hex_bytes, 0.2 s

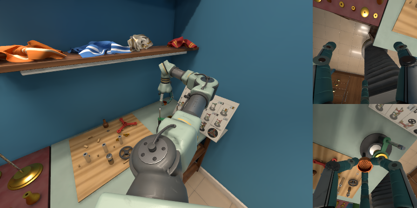R 58 403 665, 0 100 0, 56 0 -83, 33, tips 0 -25 146, 21 12 145, -21 12 146. L -423 310 -20, 0 100 0, 10 0 99, 142, tips 0 82 147, 71 -41 147, -71 -41 147. Base. Head -84 32. Camera 635, 0 53 85, 100 0 0

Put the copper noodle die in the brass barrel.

8279897F9800800800DEE8008008008008008008008008007FF7FC800800800800000800800800800800800800800800800800800800800
